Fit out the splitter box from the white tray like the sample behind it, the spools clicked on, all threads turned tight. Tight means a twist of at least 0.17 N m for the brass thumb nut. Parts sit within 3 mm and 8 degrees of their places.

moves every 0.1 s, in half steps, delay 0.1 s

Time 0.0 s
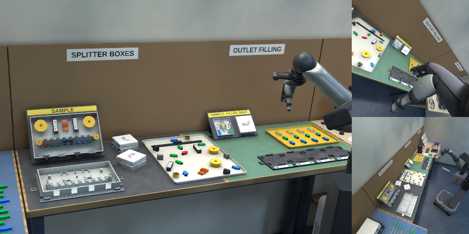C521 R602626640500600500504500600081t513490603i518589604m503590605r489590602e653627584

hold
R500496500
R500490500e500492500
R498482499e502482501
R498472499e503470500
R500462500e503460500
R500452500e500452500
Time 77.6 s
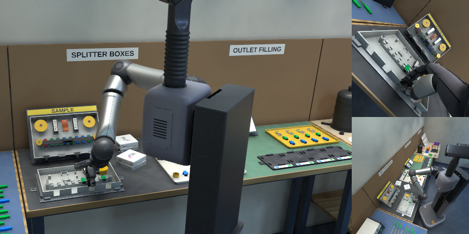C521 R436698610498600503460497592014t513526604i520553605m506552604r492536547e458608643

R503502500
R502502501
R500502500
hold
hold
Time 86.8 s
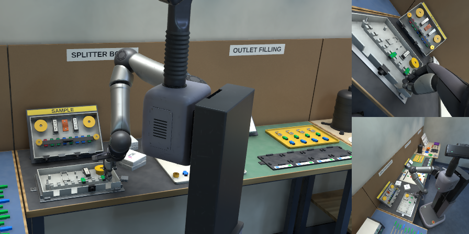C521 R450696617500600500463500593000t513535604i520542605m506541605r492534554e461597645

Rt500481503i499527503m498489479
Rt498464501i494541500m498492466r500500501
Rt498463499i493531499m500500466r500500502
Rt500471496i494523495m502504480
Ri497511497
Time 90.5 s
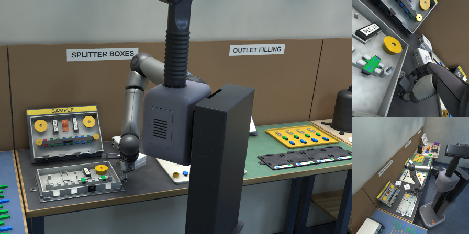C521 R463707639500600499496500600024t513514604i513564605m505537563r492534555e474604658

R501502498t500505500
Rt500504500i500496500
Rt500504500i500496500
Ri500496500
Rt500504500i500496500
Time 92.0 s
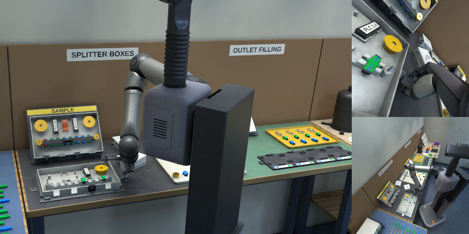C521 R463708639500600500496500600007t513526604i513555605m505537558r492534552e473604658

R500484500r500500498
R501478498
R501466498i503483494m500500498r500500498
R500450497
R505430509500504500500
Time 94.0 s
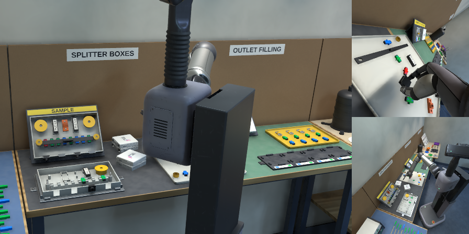C521 R505699695500600499588501548008t513525604i513554605m505538553r492536547e529599669

R508540503503504500500
R501520498
R498510499
hold
hold
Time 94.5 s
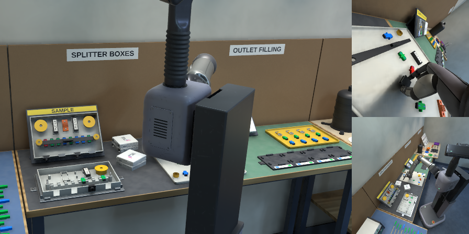C521 R507706696500600500589500545008t513525604i513554605m505538553r492536547e529604670

hold
Rt500508498i501491498
Rt500499500i500499500
Rt500498500i500501500
Rt500497500i500502500
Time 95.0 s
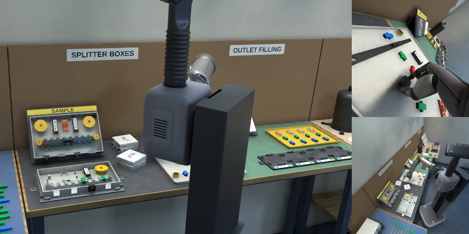C521 R507707696500600500589500545011t513523604i513556605m505538553r492536547e529604670

Rt500497500i500504500
R501494498t500492500i500508500m500499502r500499502
R500488500t500492500i500508500m500499506r500499504
R500482497m500498506r500498505e519498495
R500476497m500499506r500499505
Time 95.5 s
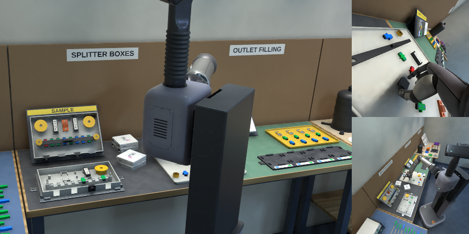C521 R507705696500600500589500545022t513515604i513564605m505536557r492534551e530603669

R500470497t500498500m500500504r500500504
R498470499500508500500m500501503r500500503e511484496
R498478499500520500500
R498486499500538500500
R498494499500554500500
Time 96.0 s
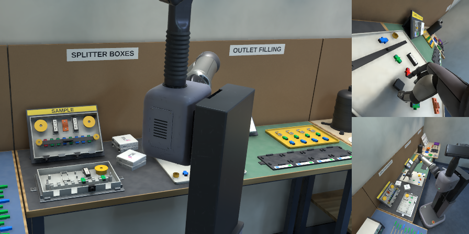C521 R507700696500600500593500536025t513514604i513565605m505537562r492534555e533602669

R498496499500570500500
R497496498498584499500
R494496498498594499500
R494496498500600500500
R493496499500600500500
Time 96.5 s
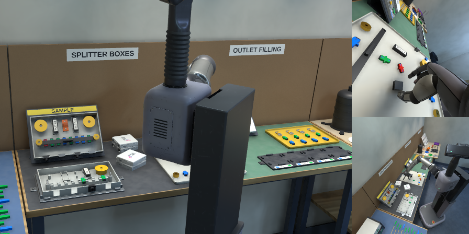C521 R506700696500600500597500476025t513514604i513565605m505537562r492534555e527605670

R494496498500600500500
R494496498500594500500
R494496498500586500500
R496496499500572500500
R498498499500558500500
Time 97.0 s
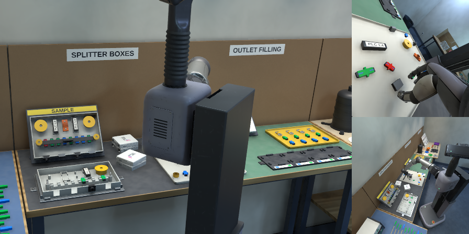C521 R505699696500600500561500420025t513514604i513565605m505537562r492534555e524608671

R500498497500540500500
R500498497500522500500
hold
hold
hold
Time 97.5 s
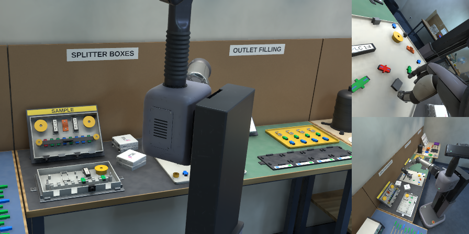C521 R505699696500600500545500411025t513514604i513565605m505537562r492534555e525609671

R503500500496500512500
R506502499487500526500
R510506503479498542500
R512510504472498554500
R515512504468498559500
R513512506469498562500
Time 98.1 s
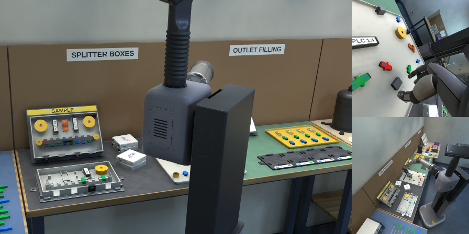C521 R506701697476596487546499411025t513514604i513565605m505537562r492534555e527613670

R509510505474496556500
R505510504479496545500
R502512501488498528500
R504516498
R502518497
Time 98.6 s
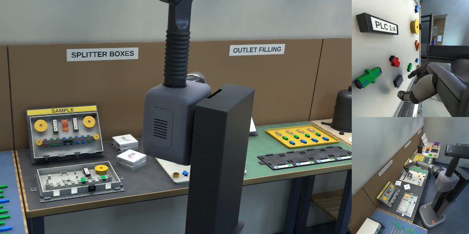C521 R507703698447579471548500412025t513513604i513565605m505537562r492534555e522625669

R501518496
R500516497
R500512497
R500510497
Rt500504500i500495500
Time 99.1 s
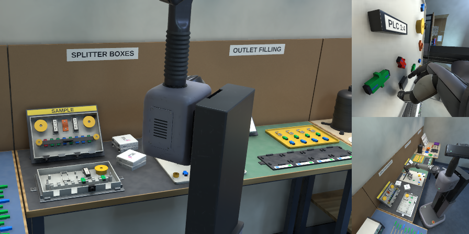C521 R507707697446579471547500412025t513513604i513565605m505537562r492534555e520631668

Rt500505500
Ri500495500
Rt500504500i500494500
Rt500503500i500494500
Rt500503500i500494500
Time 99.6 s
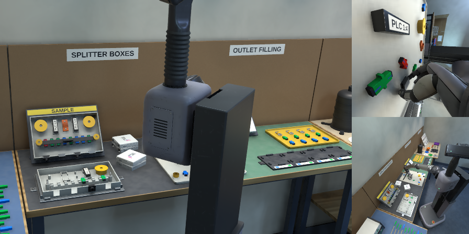C521 R507707697446579471547500412016t513519604i513558606m505537562r492534555e520631668

Rt500503500i500494500e505508497
R500500497t500501500i500496499
Rt500507499i501492498m500500499r500500499
Rt501512497i502488496m500500497r500500497
Rt502515496i502487495
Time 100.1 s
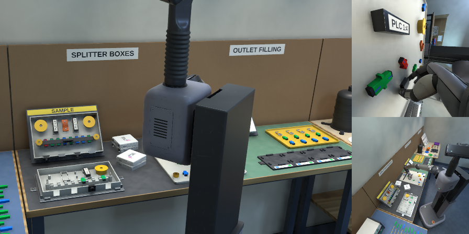C521 R507707697446579471547500412013t512519604i513554605m506537561r492534555e521632667

Rt502516496i503485495m500500497
Rt502517495i503484494m500500497r500500498
R498498496t502517495i503483494r500500498
R500496497m500500497r500500498
R500492497r500500498
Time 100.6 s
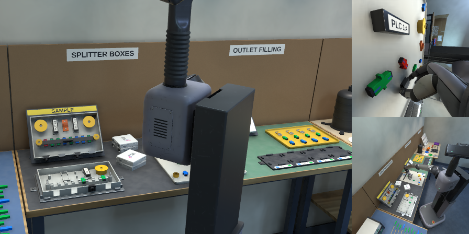C521 R507707697446579471547500412012t512521604i513554605m506537557r492534551e521632667

R500488497
R498484496502500494500t501511497i501489496m500500498r500501498
R498480496507500485500t501507498i500493498m500500498
R495480496514500473500r500501498
R495486493521500461500m500501499r500501499
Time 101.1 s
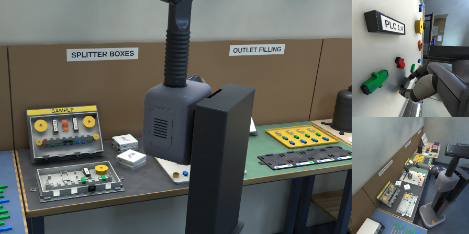C521 R507705697450582473547499412013t513520604i513554605m506537554r492535548e525624669

R492490494529500451500
R491492493535500441500
R488494493538500433500
R485496493540500427500
R485498493544500422500e468504505
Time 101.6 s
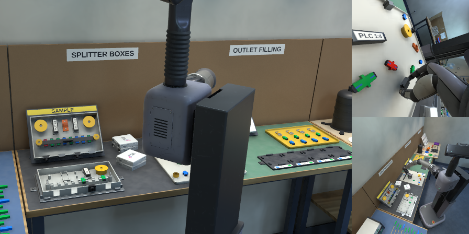C521 R507704697488599493547499412013t513520604i513554605m506538553r492535548e529617670

R485498493545500421500
R486500492544500422500
R488502493543500424500
R489502494538500430500
R491502495534500438500
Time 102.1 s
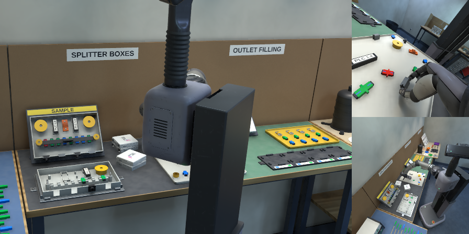C521 R506704696538590520548500412013t513520604i513554605m506538553r492535548e519619671

R494502495530500447500
R495502493524500457500
R497504495518500471500
R498508496
R500510497505500494500
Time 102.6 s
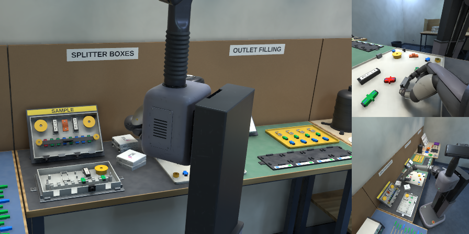C521 R505704696568563537547500412013t513520604i513554605m506538553r492535548e503627668

R501510498
R501508498
R500506497
hold
hold
